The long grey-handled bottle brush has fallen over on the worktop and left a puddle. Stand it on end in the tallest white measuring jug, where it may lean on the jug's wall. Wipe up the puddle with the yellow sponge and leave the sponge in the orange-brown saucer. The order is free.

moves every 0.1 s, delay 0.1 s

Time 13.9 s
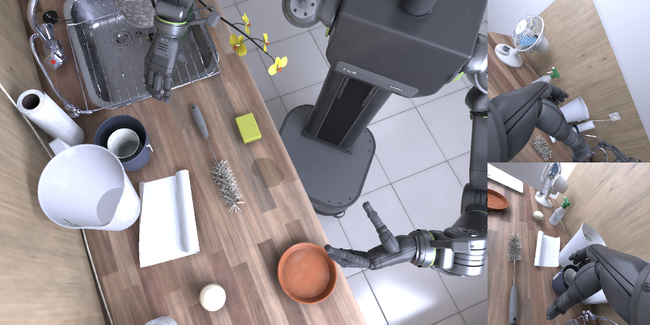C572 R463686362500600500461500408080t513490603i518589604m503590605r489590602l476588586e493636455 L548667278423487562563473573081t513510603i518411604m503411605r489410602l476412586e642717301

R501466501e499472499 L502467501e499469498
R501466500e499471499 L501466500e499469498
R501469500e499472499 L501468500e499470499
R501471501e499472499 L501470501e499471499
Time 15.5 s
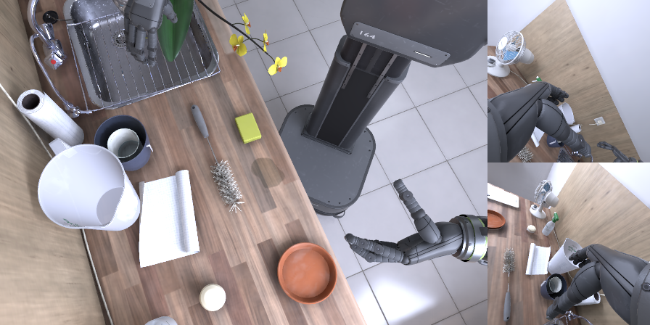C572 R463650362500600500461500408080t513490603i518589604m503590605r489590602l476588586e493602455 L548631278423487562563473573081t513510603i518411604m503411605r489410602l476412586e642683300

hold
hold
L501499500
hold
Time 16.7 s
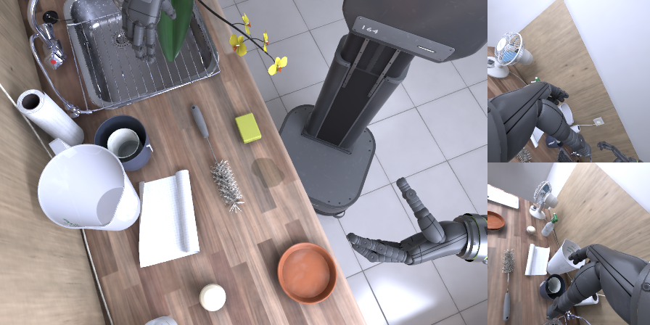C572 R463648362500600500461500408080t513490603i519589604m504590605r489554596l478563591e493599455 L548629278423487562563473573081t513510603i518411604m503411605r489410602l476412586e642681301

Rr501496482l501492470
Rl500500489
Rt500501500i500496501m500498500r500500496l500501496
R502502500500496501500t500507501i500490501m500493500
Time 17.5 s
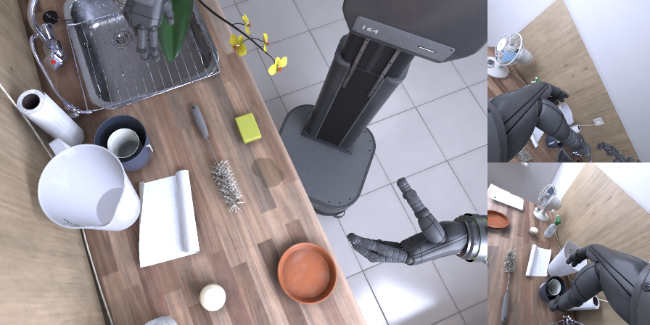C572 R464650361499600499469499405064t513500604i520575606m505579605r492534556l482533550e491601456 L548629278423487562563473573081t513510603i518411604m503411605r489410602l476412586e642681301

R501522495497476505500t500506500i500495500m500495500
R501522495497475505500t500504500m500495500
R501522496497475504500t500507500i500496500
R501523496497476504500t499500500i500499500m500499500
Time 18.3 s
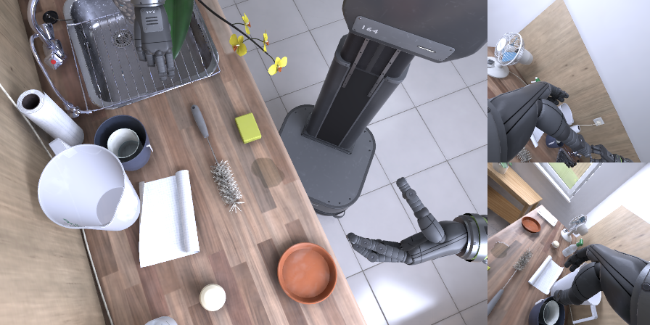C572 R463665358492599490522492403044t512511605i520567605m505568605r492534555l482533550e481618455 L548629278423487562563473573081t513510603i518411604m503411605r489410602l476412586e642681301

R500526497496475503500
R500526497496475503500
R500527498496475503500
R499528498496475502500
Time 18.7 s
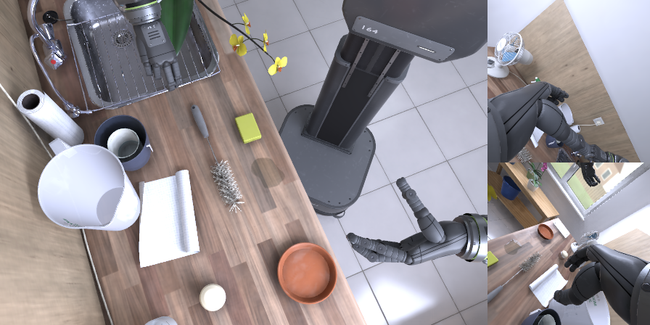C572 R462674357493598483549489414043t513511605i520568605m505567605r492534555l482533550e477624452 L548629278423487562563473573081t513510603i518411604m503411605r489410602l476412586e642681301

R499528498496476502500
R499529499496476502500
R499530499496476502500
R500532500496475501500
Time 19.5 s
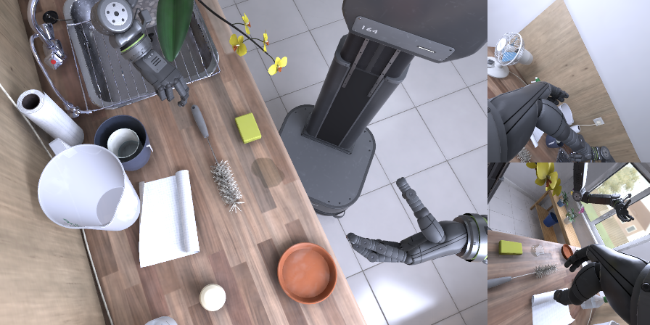C572 R461696355503596472589484458043t513511605i520568605m505567605r492534555l482533550e467635438 L548629278423487562563473573081t513510603i518411604m503411605r489410602l476412586e642681301

R503538507497475502500
R505540510497475502500
R507541512497475503500
R509543514497476503500
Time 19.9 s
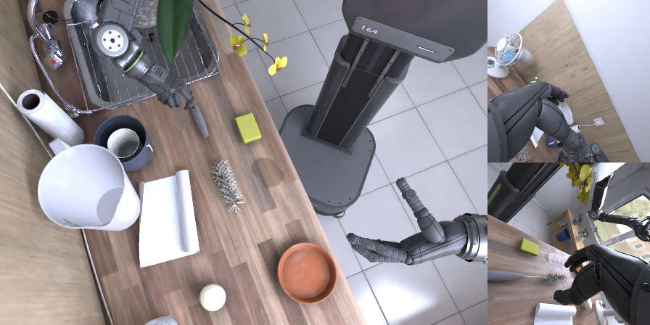C572 R462707357510595470597484482043t513511605i520568605m505567605r492534555l482533550e464638432 L548629278423487562563473573081t513510603i518411604m503411605r489410602l476412586e642681301

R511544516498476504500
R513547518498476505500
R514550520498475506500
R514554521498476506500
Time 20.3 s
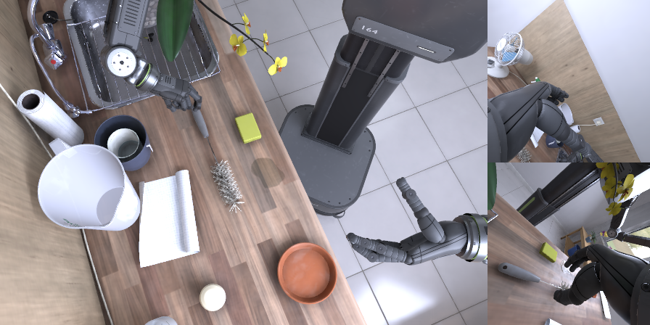C572 R465722362514595471599488509043t513511605i520568605m505567605r492534555l482533550e462642425 L548629278423487562563473573081t513510603i518411604m503411605r489410602l476412586e642681301

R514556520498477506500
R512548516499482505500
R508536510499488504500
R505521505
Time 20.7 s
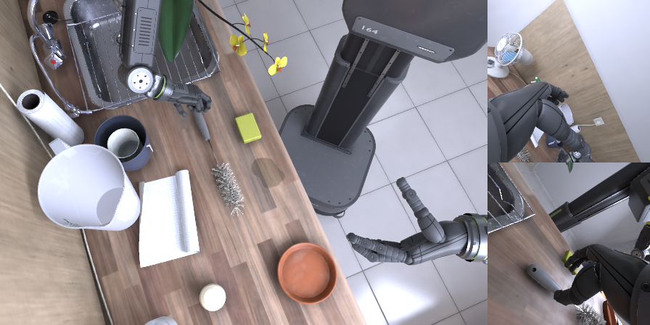C572 R468739368516595472594494535043t513511605i520568605m505567605r492534555l482533550e462649419 L548629278423487562563473573081t513510603i518411604m503411605r489410602l476412586e642681301

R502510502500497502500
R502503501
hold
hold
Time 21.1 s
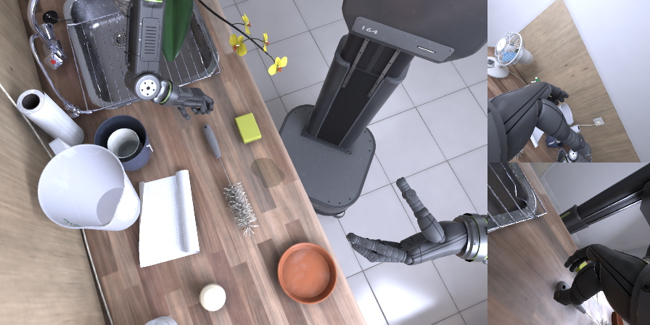C572 R469745369516595473592496540043t513511605i520568605m505567605r492534555l482533550e462652417 L548629278423487562563473573081t513510603i518411604m503411605r489410602l476412586e642681301

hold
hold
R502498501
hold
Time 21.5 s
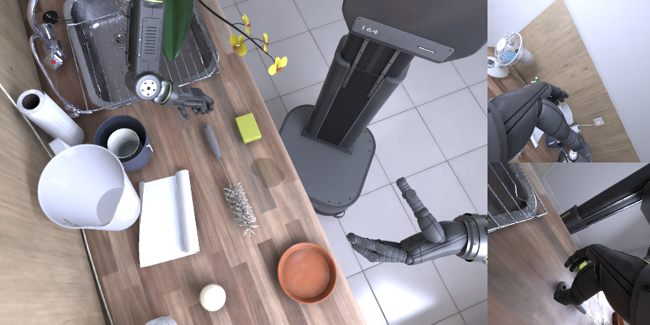C572 R469745369516595473592496540043t513511605i520568605m505567605r492534555l482533550e462652417 L548629278423487562563473573081t513510603i518411604m503411605r489410602l476412586e642681301

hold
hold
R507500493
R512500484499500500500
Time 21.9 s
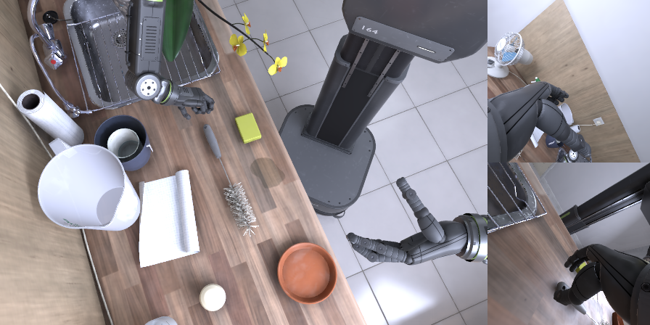C572 R469745369515595473592496540043t513511605i520568605m505567605r492534555l482533550e462651417 L548629278423487562563473573081t513510603i518411604m503411605r489410602l476412586e642681301

R519501473499501500500
R522502466498501500500e499509480
R522502467e499508479
R518502473
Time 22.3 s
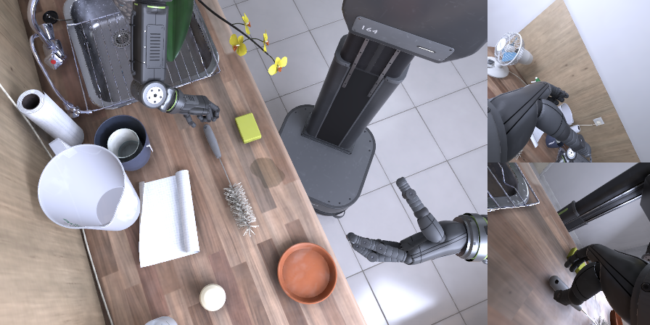C572 R474745362515595472592497540043t513511605i520568605m505567605r492534555l482533550e462653414 L548629278423487562563473573081t513510603i518411604m503411605r489410602l476412586e642681301

R512501484
R507500492
hold
hold
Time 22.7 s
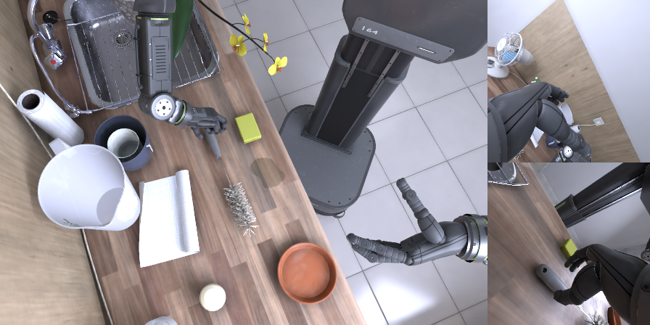C572 R479746355515595472592497539043t513511605i520568605m505567605r492534555l482533550e462655409 L548629278423487562563473573081t513510603i518411604m503411605r489410602l476412586e642681301

hold
hold
R501500501
R501502501500501500500
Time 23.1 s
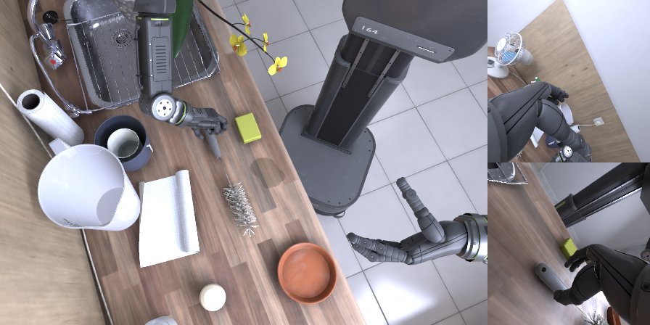C572 R479746355515595471592497539043t513511605i520568605m505567605r492534555l482533550e462655409 L548629278423487562563473573081t513510603i518411604m503411605r489410602l476412586e642681301

R500504501
R500506501
R500506501
R500506501
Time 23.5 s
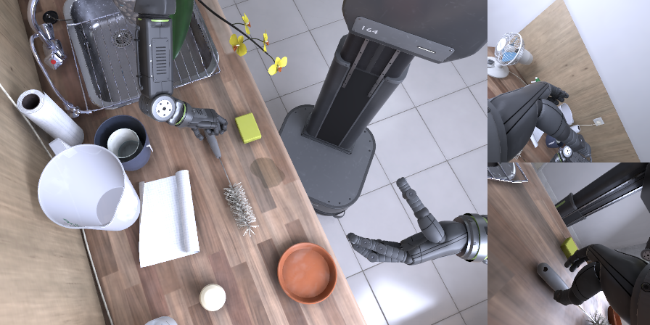C572 R479747355515595471592497539043t513511605i520568605m505567605r492534555l482533550e462656409 L548629278423487562563473573081t513510603i518411604m503411605r489410602l476412586e642681301

R501506500
R501506500
R501506500
R501506501
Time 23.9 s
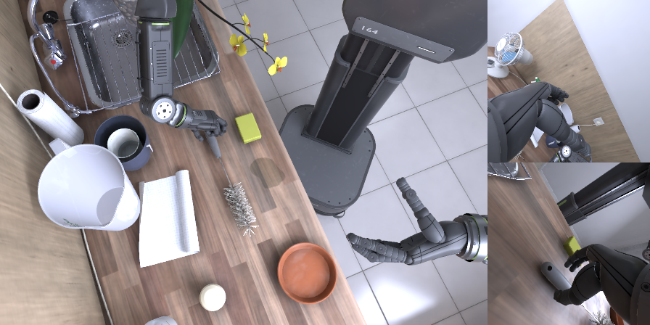C572 R478750355515595471592497539043t513511605i520568605m505567605r492534555l482533550e462657408 L548629278423487562563473573081t513510603i518411604m503411605r489410602l476412586e642681301

R502506501
R502506501
R501505501
R501505500
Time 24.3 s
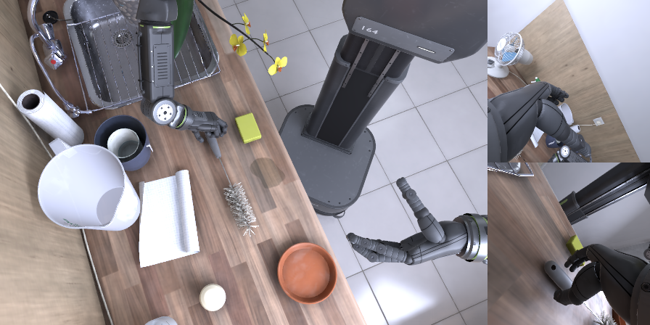C572 R478752355515595471592497539043t513511605i520568605m505567605r492534555l482533550e463659407 L548629278423487562563473573081t513510603i518411604m503411605r489410602l476412586e642681301

R501506500
R501506500
R501506501
R501499501
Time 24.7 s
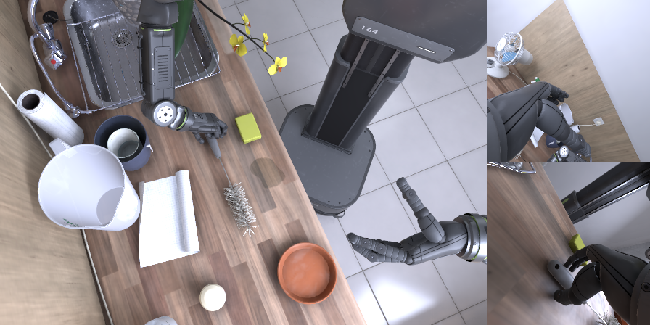C572 R478754355516595471592496539043t512511605i519568605m505567605r492534555l482533550e463660406 L548629278423487562563473573081t513510603i518411604m503411605r489410602l476412586e642681301

Ri501500500
R501499500t501500500
hold
Ri501500500
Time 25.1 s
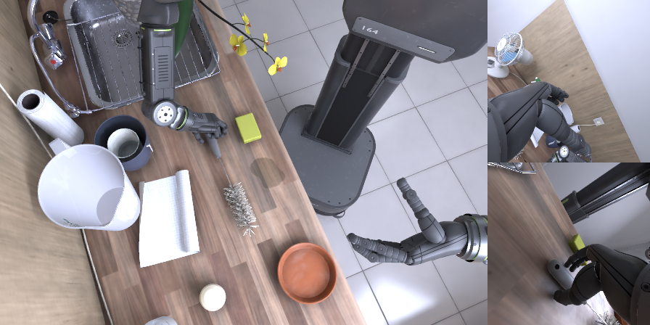C572 R478754355516595471592496539044t513511604i520568605m505567605r492534555l482533550e463660406 L548629278423487562563473573081t513510603i518411604m503411605r489410602l476412586e642681301

hold
Rt500505500i500496500m500495500
R501499500i500495500
Rt500505500m500495500
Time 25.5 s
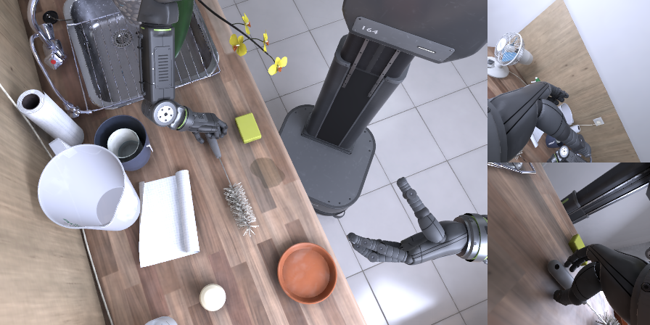C572 R479754355515595471592497539040t513513605i520567605m505565605r492534555l482533550e463660406 L548629278423487562563473573081t513510603i518411604m503411605r489410602l476412586e642681301

R501498500t500504500i500495500m500495500
R502498500499500499500t500504500i500495500m500495500
Rt500504500i500495500m500495500
Rt500504500i500495500m500495500
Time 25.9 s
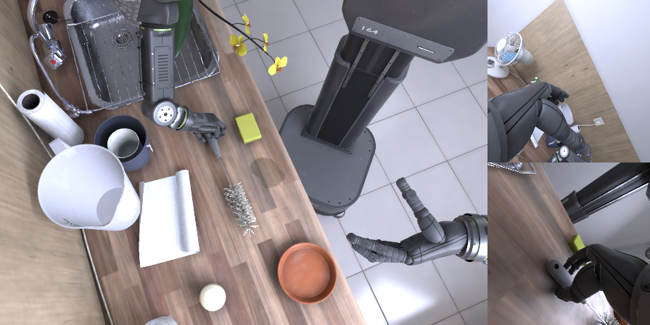C572 R478753355516594471592497539030t513517605i520561605m505560605r492534555l482533550e463660406 L548629278423487562563473573081t513510603i518411604m503411605r489410602l476412586e642681301

R501499501t500504500i500495500m500495500
Rt500505500i500495500m500495500
Rt499500500i500495500m500499500
Ri500495500
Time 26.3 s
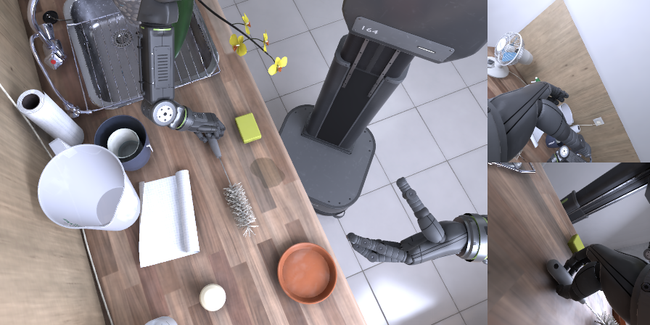C572 R479753355516594471592496539022t513521605i520555605m505555606r492534555l482533550e463660406 L548629278423487562563473573081t513510603i518411604m503411605r489410602l476412586e642681301

Rt500504499i500499500m500497499
Rt501515496i499496498m500493497r500500498l501500499
Rt502524493i498493497m500489496l501500498
Rt503526491i498490496m499487495r500500497
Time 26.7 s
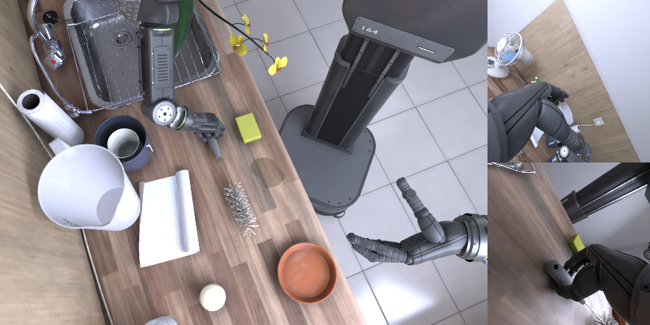C572 R479753355516594471592496539020t513521605i520553605m505554606r492534555l482533550e463660406 L548629278423487562563473573081t513510603i518411604m503411605r489410602l476412586e642681301

Rl501500498
Ri499489496m499487494r500500498l501500498
Rt502522492r500500498
Rr500500498l500500498
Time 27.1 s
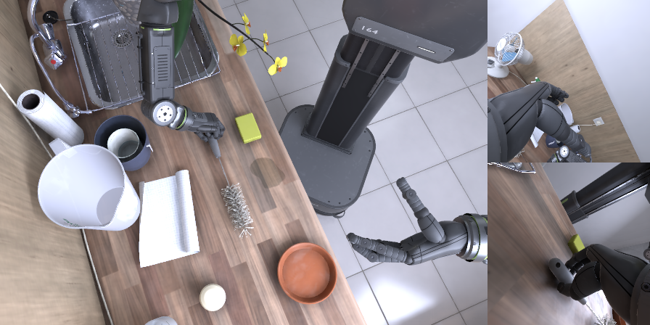C572 R479753355516594471592496539016t513524604i520553605m505554605r492534552l483533547e463660406 L548629278423487562563473573081t513510603i518411604m503411605r489410602l476412586e642681301

R504494502503502500500
R508487503506503499500r500500498l500500498
R515476504510506498500
R521466504515508496500t501517494i499492497m500490496r500500498l500501498
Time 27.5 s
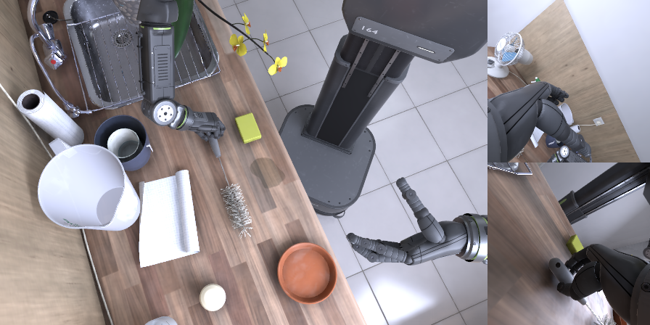C572 R479752355516595473593495537016t513524604i520552605m505553605r492534550l482533545e463659407 L548629278423487562563473573081t513510603i518411604m503411605r489410602l476412586e642681301

R525459503518510495500t500505499i499498500m500498500r500501498
R527456502519512494500t500505499i499497500m500499501
R528456499520513493500t501508497i499495499m500497500l500501499
R528456496520513492500i499494498m500497499r500501499
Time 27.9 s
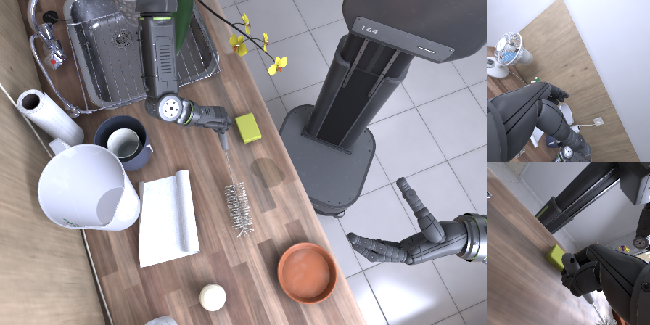C572 R486740357518598488596485525000t514538600i519546603m505544602r492534548l482534544e461654410 L548629278423487562563473573081t513510603i518411604m503411605r489410602l476412586e642681301

R528456493520513492500t501510495i499492497m500495498
R527457490519513492500t501511495i499491497m500495498l500501500
R527457487519514492500r499501499e498492492
R526458484519514492500m500495498
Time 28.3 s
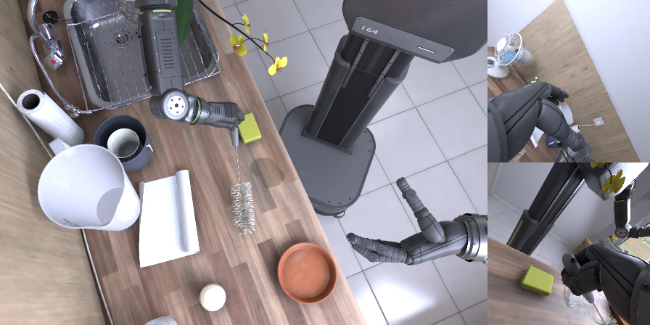C572 R495726355525597507596474506000t514539600i519545603m505542602r492535547l482535543e461651410 L548629278423487562563473573081t513510603i518411604m503411605r489410602l476412586e642681301

R525459481518514492500t501512495
R523460479518514492500i498492497
R522461476518514492500
R520462473518515493500t501513494i498491497
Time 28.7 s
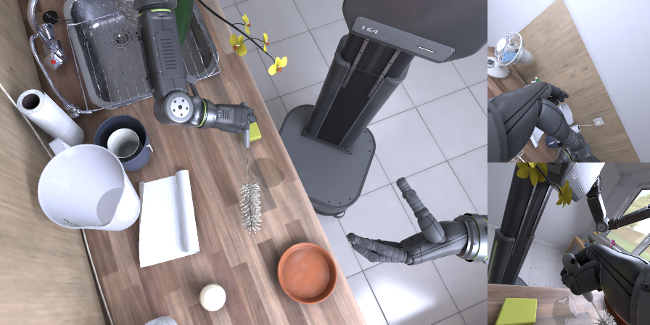C572 R504711349537590524593467482000t514539601i519545604m506541602r491536547l482535543e460649406 L548629278423487562563473573081t513510603i518411604m503411605r489410602l476412586e642681301

R518464471518515493500
R516465468518515493500i498490496
R514466466518515492500t501514494m499495498
R512467464518515492500e501497473
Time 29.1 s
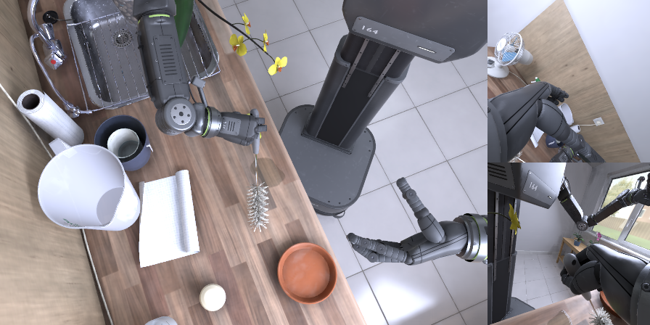C572 R510700341546582533586467463000t514539601i519545604m506540602r491536547l482535543e460649402 L548629278423487562563473573081t513510603i518411604m503411605r489410602l476412586e642681301

R509469462518514492500i498490496
R507470460518514493500m499494497
R502466461514513495500i498489495
R498459464508513497500
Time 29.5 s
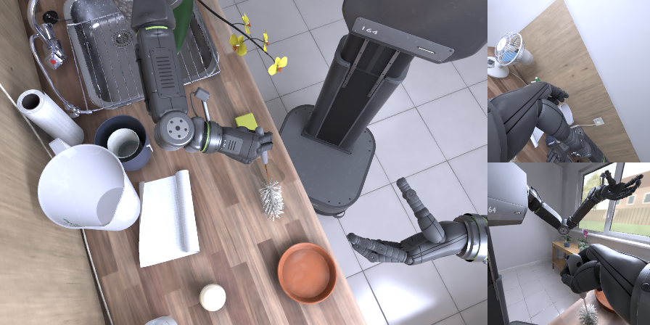C572 R513690329559570541576470443000t514540601i519545605m505540602r491536547l482535543e461648393 L548629278423487562563473573081t513510603i518411604m503411605r489410602l476412586e642681301

R489449475501514499500
R481442487495515502500t502511495i497490496m500496498e496479514
R472438498492516503500t502513494e494475528
R467438505491517504500t502513493i497489495
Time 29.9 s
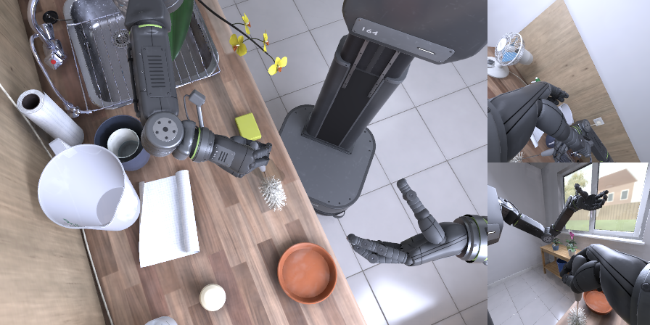C572 R511675318566567535566472430000t514540601i520544604m504539602r491536547l482535543e461644391 L548629278423487562563473573081t513510603i518411604m503411605r489410602l476412586e642681301

R464440508492518503500t502514493
R462440509494519503500
R461442508495520502500i498488495
R461442507496521501500
